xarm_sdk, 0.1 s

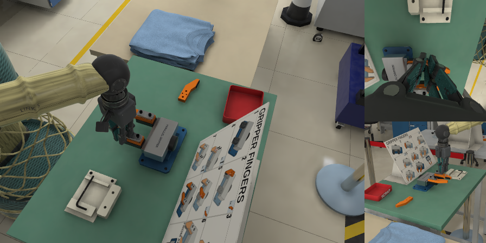R 748 -40 102, -1 -1 -100, -96 27 1, 8. Camera 1060 -401 787, -21 55 -81, 92 38 2
arm.set_servo_cartesian([748.1, -40.3, 102.0, 179.7, -0.7, -105.8])
arm.set_gripper_position(58)

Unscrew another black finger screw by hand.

arm.set_servo_cartesian([756.7, -38.6, 100.8, 179.6, 0.1, -79.8])
arm.set_gripper_position(0)
